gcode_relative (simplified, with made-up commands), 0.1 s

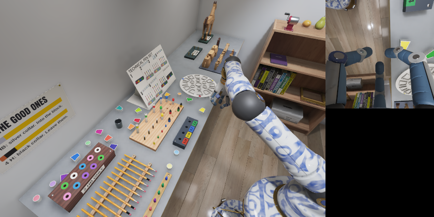R 386 -436 150, 0 1 -100, 69 -73 -1, 26, tips 0 -24 145, 17 10 144, -17 10 144. Base. Camera 482 348 822, 20 -68 -70, -95 -30 2

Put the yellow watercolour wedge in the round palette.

G91 G1 X12.0 Y-9.8 Z-9.2 A-0.3 B0.3 C-9.3 S40.5
